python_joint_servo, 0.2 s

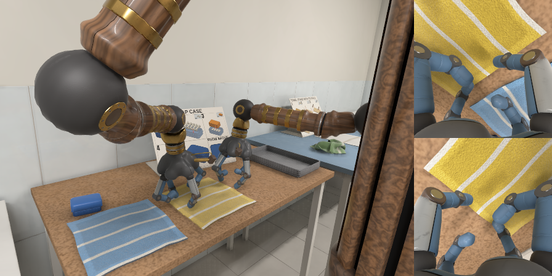R joints 60 4 -86 92 14 -89 17, 502 -15 862, -2 18 -98, 98 17 1, 61, tips 0 -39 177, 34 0 132, 0 42 179, -34 0 132. L joints 84 41 -126 104 38 -71 52, 462 206 862, 5 -17 -98, -98 -18 -1, 61, tips 0 39 177, 34 0 132, 0 -42 179, -34 0 132. Torso joints 631. Base. Camera -227 548 1292, 82 -51 -27, -52 -86 4
right.servo_j([1.044, 0.073, -1.508, 1.613, 0.241, -1.550, 0.293])
right.gripper.move(0.061)
right.move_thumb(0.000, -0.039, 0.177)
right.move_index(0.034, 0.000, 0.132)
right.move_middle(0.000, 0.042, 0.179)
right.move_ring(-0.034, 0.000, 0.132)
left.servo_j([1.473, 0.709, -2.207, 1.820, 0.658, -1.234, 0.907])
left.gripper.move(0.061)
left.move_thumb(0.000, 0.039, 0.177)
left.move_index(0.034, 0.000, 0.132)
left.move_middle(0.000, -0.042, 0.179)
left.move_ring(-0.034, 0.000, 0.132)
torso.move(0.631)
base.move(0.000, 0.000, 0.000)

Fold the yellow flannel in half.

right.servo_j([1.031, 0.087, -1.514, 1.575, 0.250, -1.509, 0.303])
right.move_middle(0.000, 0.042, 0.178)
right.move_ring(-0.035, 0.000, 0.132)
left.servo_j([1.469, 0.695, -2.215, 1.782, 0.648, -1.204, 0.898])
left.move_middle(0.000, -0.041, 0.178)
